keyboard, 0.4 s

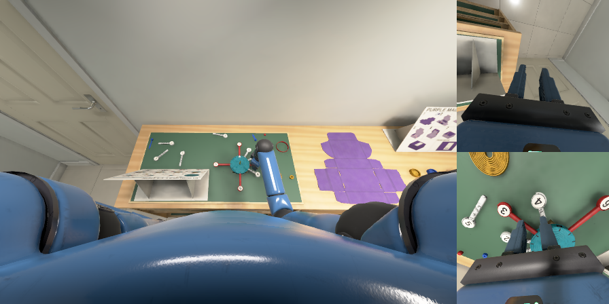R 164 824 349, 0 100 0, -63 0 -77, 28. L -572 597 106, -42 90 14, -91 -41 -8, 28. Base. Head 0 62. Camera 909, 0 88 47, 100 0 0

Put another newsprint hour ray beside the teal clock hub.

R> d67 w58 e30
